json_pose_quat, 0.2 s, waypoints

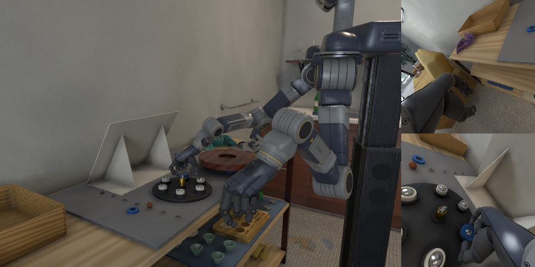R 585 34 37, 0 1 -100, 98 18 0, 25, tips 16 18 107, 17 74 108, 6 43 68, -10 42 60, -22 41 54. L 314 524 138, 0 -1 -100, -82 -57 1, 25, tips 14 -26 125, 23 -67 126, 7 -67 126, -9 -40 66, -21 -39 59. Base. Camera 269 1132 455, 22 -96 -20, -97 -22 1
{"right": {"position": [0.585, 0.034, 0.037], "rotation": [0.001, -0.639, -0.769, -0.003], "gripper": 0.025, "thumb": [0.016, 0.018, 0.107], "index": [0.017, 0.074, 0.108], "middle": [0.006, 0.043, 0.068], "ring": [-0.010, 0.042, 0.060], "little": [-0.022, 0.041, 0.054]}, "left": {"position": [0.314, 0.524, 0.138], "rotation": [0.004, 0.887, -0.462, 0.000], "gripper": 0.025, "thumb": [0.014, -0.026, 0.125], "index": [0.023, -0.067, 0.126], "middle": [0.007, -0.067, 0.126], "ring": [-0.009, -0.040, 0.066], "little": [-0.021, -0.039, 0.059]}, "base": [0.000, 0.000, 0.000]}

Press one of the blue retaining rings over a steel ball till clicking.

{"right": {"position": [0.585, 0.034, 0.043], "gripper": 0.026, "thumb": [0.016, 0.019, 0.107], "index": [0.016, 0.075, 0.108], "middle": [0.006, 0.043, 0.073], "ring": [-0.010, 0.042, 0.063], "little": [-0.021, 0.040, 0.057]}, "left": {"position": [0.314, 0.525, 0.138], "ring": [-0.010, -0.040, 0.066]}}
